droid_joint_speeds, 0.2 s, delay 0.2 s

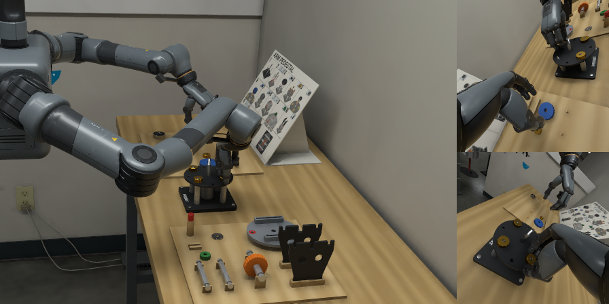R joints 54 46 -48 95 95 -69 -41, 576 -50 954, 0 3 -100, 1 100 3, 24, tips 17 22 123, 25 62 125, 6 62 125, -13 40 67. L joints 33 74 -35 122 72 -57 12, 557 206 994, 0 0 -100, -78 63 0, 50, tips 17 -14 123, 27 -80 125, 6 -80 125, -13 -40 66. Torso joints 673. Base. Camera 171 -1664 1723, 23 89 -39, 97 -22 6

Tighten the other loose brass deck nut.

[0.00, 0.00, 0.00, 0.00, 0.00, 0.00, 0.00, 0.89, 0.007, 0.063, -0.012, 0.001, -0.011, -0.013, 0.000, -0.022, -0.013, 0.000, 0.003, -0.005, 0.00, 0.00, 0.00, 0.00, 0.00, 0.00, 0.00, 0.48, 0.000, 0.000, 0.000, 0.000, 0.000, 0.000, 0.000, 0.000, 0.000, 0.000, 0.000, 0.000, 0.000, 0.000, 0.000, 0.00]
